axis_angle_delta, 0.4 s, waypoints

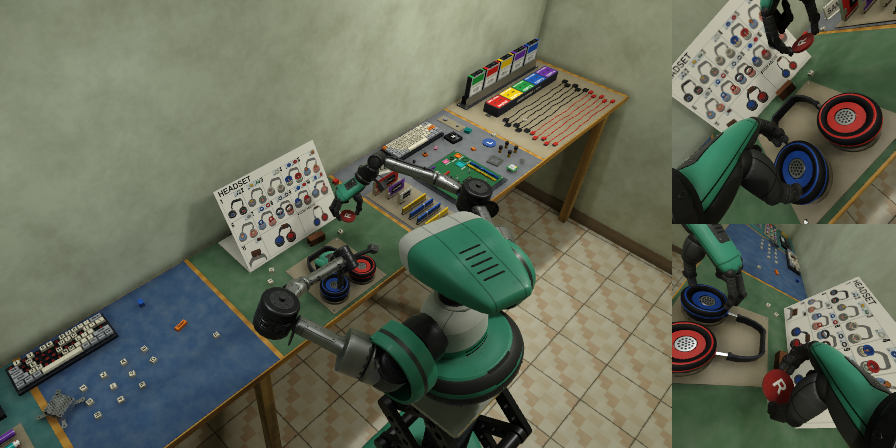R 620 -187 127, -1 -1 -100, 43 90 -1, 49, tips 15 14 124, 23 78 125, 6 78 125, -10 41 62, -21 40 56. L 480 8 74, 0 0 -100, -96 26 0, 65, tips 14 -7 124, 24 -86 126, 7 -87 125, -10 -40 66, -22 -39 59. Base. Camera -373 787 1426, 53 -49 -70, -68 -73 0

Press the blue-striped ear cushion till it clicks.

right position: 0.0 0.0 0.0; gripper: 3.4; thumb: 0.0 0.3 0.0; index: 0.0 -0.2 0.0; middle: 0.0 -0.1 0.0; ring: 0.0 0.0 0.0; little: 0.0 0.0 0.0
left position: -0.7 0.2 -0.1; rotation: -0.63 0.77 0.12 0.4; gripper: 6.5; thumb: 0.0 0.0 0.0; index: 0.0 0.0 0.0; middle: 0.0 0.0 0.0; ring: 0.0 0.0 0.0; little: 0.1 0.0 0.0
base: 0.0 0.0 0.0
